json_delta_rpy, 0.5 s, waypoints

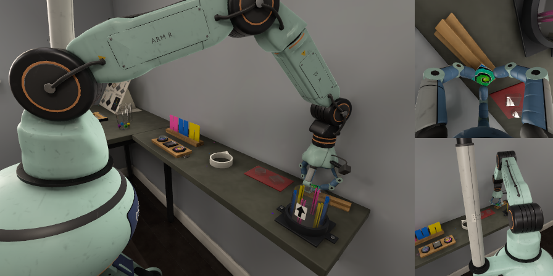R 592 -25 23, 1 -1 -100, -82 57 -1, 37, tips 0 -26 132, 24 13 132, -24 13 132. Base. Camera 98 -463 410, 29 88 -36, 95 -31 1

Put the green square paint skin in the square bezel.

{"arm": {"position": {"x": -5.7, "y": 7.4, "z": 42.1}, "rotation": {"roll": 0.0, "pitch": -0.1, "yaw": -2.0}, "grip": 0.16, "thumb": {"thumb_x": 0.0, "thumb_y": 0.3, "thumb_z": -0.2}, "index": {"index_x": -3.0, "index_y": -0.4, "index_z": -1.2}, "middle": {"middle_x": 3.7, "middle_y": -0.4, "middle_z": -1.4}}}
